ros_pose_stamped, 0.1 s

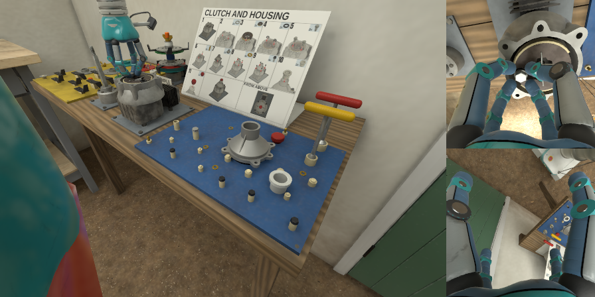R 383 -249 1301, 0 0 -100, 0 100 0, 126, tips 0 -73 123, 72 0 123, 0 72 123, -72 0 123. L 324 637 932, 0 1 -100, 71 -71 -1, 20, tips 0 17 123, 17 0 123, 0 -17 123, -17 0 123. Base. Head 47 37. Camera 135 64 1089, 54 58 -61, 73 -68 0
right_pose: {position: {x: 0.3829, y: -0.2486, z: 1.3011}, orientation: {x: 0.000, y: -1.000, z: 0.000, w: 0.001}}
right_gripper: {position: 0.1261}
right_thumb: {thumb_x: 0.0000, thumb_y: -0.0726, thumb_z: 0.1232}
right_index: {index_x: 0.0724, index_y: 0.0000, index_z: 0.1233}
right_middle: {middle_x: 0.0000, middle_y: 0.0724, middle_z: 0.1233}
right_ring: {ring_x: -0.0724, ring_y: 0.0000, ring_z: 0.1233}
left_pose: {position: {x: 0.3244, y: 0.6369, z: 0.9323}, orientation: {x: -0.923, y: -0.384, z: -0.002, w: 0.004}}
left_gripper: {position: 0.0200}
left_thumb: {thumb_x: 0.0000, thumb_y: 0.0166, thumb_z: 0.1230}
left_index: {index_x: 0.0169, index_y: 0.0000, index_z: 0.1233}
left_middle: {middle_x: 0.0000, middle_y: -0.0167, middle_z: 0.1233}
left_ring: {ring_x: -0.0171, ring_y: 0.0000, ring_z: 0.1229}
base: {forward: 0.0000, left: 0.0000, turn_left: 0.000}
head: {pan: 0.823, tilt: 0.653}

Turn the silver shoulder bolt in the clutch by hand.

right_pose: {position: {x: 0.3827, y: -0.2487, z: 1.3012}, orientation: {x: 0.000, y: -1.000, z: 0.000, w: 0.000}}
left_pose: {position: {x: 0.3238, y: 0.6365, z: 0.9331}, orientation: {x: -0.806, y: -0.592, z: -0.004, w: 0.007}}
left_gripper: {position: 0.0202}
left_thumb: {thumb_x: 0.0000, thumb_y: 0.0161, thumb_z: 0.1230}
left_index: {index_x: 0.0173, index_y: 0.0000, index_z: 0.1236}
left_middle: {middle_x: 0.0000, middle_y: -0.0164, middle_z: 0.1236}
left_ring: {ring_x: -0.0168, ring_y: 0.0000, ring_z: 0.1229}
base: {forward: -0.0003, left: 0.0000, turn_left: 0.000}
head: {pan: 0.822, tilt: 0.652}
